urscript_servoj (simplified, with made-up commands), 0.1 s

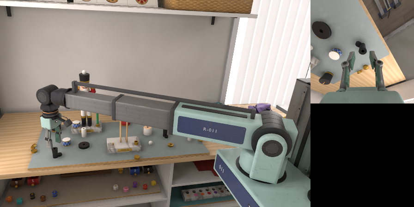R joints 31 89 199 187 0 -89 3, 774 -438 90, 0 0 -100, 57 82 0, 40. Torso joints 598. Base. Camera 585 594 705, -23 -89 -38, -97 23 6
servoj([0.5448, 1.5580, 0.199, 0.187, 0.0004, -1.5590, 0.0609])
rq_move(148)
set_torso([0.598])
set_base([0.000, 0.000, 0.0000])

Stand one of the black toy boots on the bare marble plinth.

servoj([0.5436, 1.5447, 0.199, 0.187, 0.0004, -1.5457, 0.0940])
rq_move(149)
